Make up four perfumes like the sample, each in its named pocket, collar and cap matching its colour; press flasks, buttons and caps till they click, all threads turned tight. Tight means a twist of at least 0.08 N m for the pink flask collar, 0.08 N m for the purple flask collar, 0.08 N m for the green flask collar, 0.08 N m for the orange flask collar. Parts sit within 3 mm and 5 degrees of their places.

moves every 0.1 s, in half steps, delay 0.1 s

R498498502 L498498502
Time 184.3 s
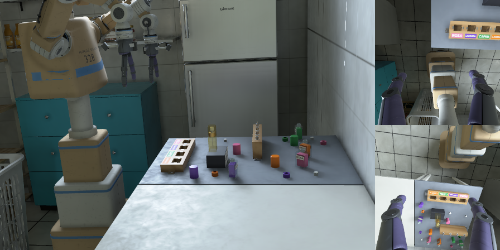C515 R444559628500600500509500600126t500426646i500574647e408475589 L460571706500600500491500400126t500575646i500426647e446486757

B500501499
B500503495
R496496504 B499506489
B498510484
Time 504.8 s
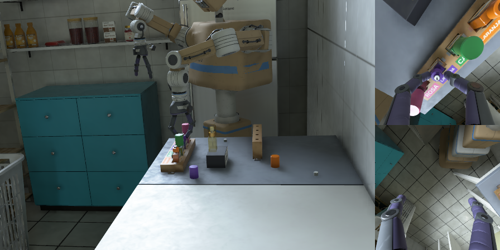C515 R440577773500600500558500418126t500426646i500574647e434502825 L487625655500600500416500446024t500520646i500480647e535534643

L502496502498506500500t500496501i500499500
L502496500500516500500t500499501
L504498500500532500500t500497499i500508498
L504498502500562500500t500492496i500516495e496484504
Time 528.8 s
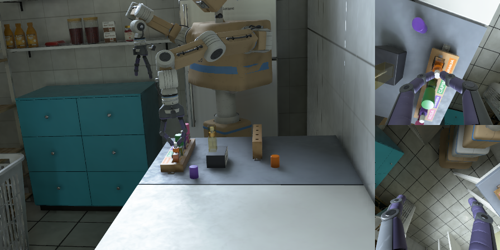C515 R440577772500600500558500418126t500426646i500574647e434502826 L481619618503600500402503483008t500512645i500487647e522537655

L506498504t500496499i500506498
Lt500501500i500499500
Lt500503500i500497500
Lt500505500i500495500
Lt500507500i500493500
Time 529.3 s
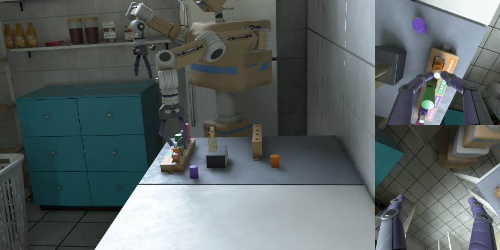C515 R440577773500600500558500418126t500426646i500574647e434502826 L481619618503600500402503483013t500515646i500485647e522537655

Li500495500
Lt500503500
L506496504t500505500i500495500
L506482498498500500500t500509500i500492500
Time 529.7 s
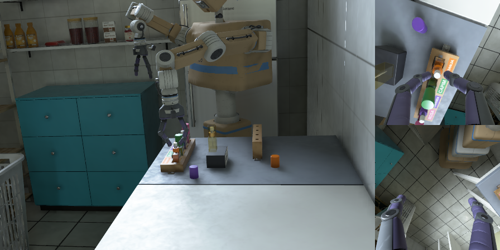C515 R440577773500600500558500418126t500426646i500574647e434502825 L481619618503600500401503483025t500521646i500479647e522537655

L510468490494500500500
L524474470488500500500
L540488448484500500500t500501500
L552506434482500498500
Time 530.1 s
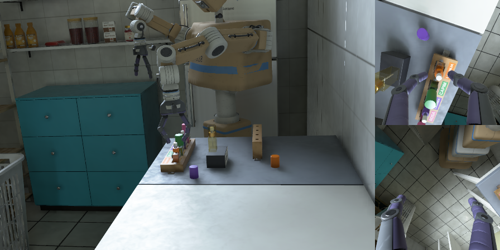C515 R440577773500600500558500418126t500426646i500574647e434502825 L484615613503600494401502483041t500529646i500472647e524534653

L554518430480500498500
L550528440480500498500
L542534450482500500500e528528474
L530538462486500500500e512538488
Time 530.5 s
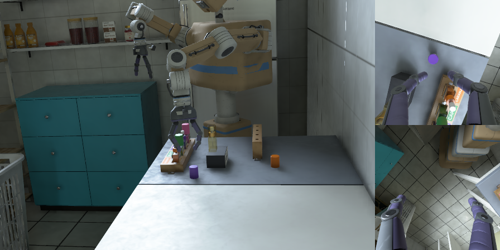C515 R440577772500600500558500418126t500426646i500574647e434502826 L493619599504598481402501483041t500529646i500472647e531534646

L522538474490500500500e502544496
L512532490494500500500e498532502
L510524500496500500500e498524500
L506512504e498512502
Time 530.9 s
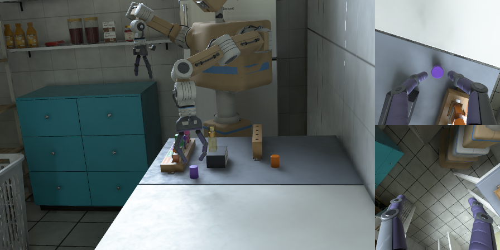C515 R440577772500600500558500418126t500426646i500574647e434502826 L497628594504597475402500483041t500529646i500472647e534541643

hold
hold
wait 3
L502496504
hold
